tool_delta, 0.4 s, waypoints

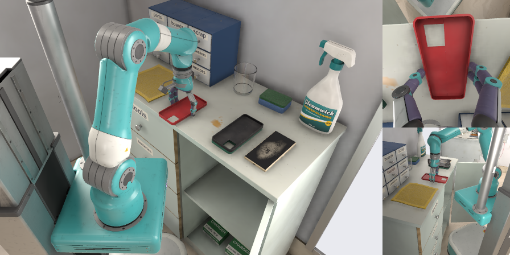R -29 604 786, 0 100 0, -69 0 72, 76, tips 0 -45 123, 10 45 124, -10 45 124. Camera 1478, 0 66 75, 100 1 0

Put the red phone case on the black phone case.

R500500491500500500483t500509500i500492500m500492500
